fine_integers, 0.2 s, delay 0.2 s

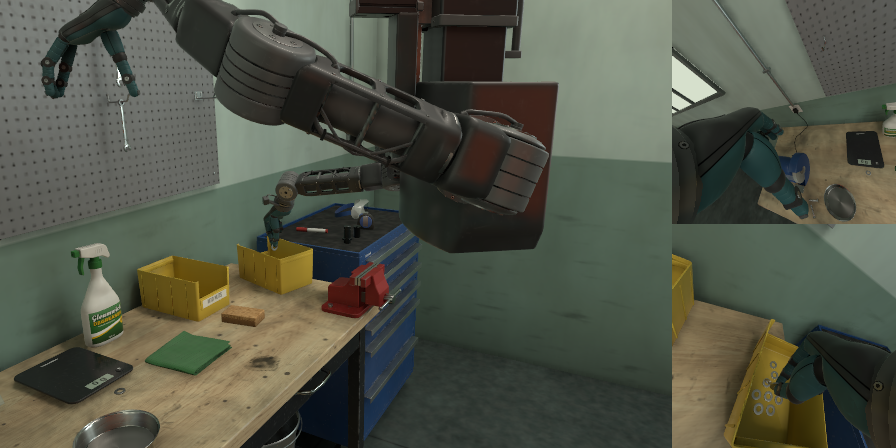R 309 -768 155, -3 10 -99, 40 -91 -10, 0, tips 16 39 124, 18 51 125, 7 45 63, -10 43 56. L 608 -30 659, 0 0 -100, -100 0 0, 96, tips 15 12 123, 21 -106 124, 4 -106 125, -13 -107 122. Base. Camera 355 887 670, -15 -95 -26, -99 15 0
30896,-76754,15506,-29732,-6308,170,0,1584,3874,12424,1776,5129,12513,660,4462,6284,-998,4269,5585,60843,-2983,65905,-22219,22206,-7,9600,1509,1197,12309,2107,-10567,12423,399,-10621,12529,-1252,-10689,12155,0,0,0

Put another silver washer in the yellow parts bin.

31991,-81641,7769,-29720,-6108,328,0,1775,4931,12066,1880,4126,12143,661,4469,6285,-995,4230,5605,60843,-2965,65908,-22222,22209,-5,9600,1509,1197,12309,2107,-10567,12423,399,-10621,12530,-1252,-10689,12155,0,-3,0
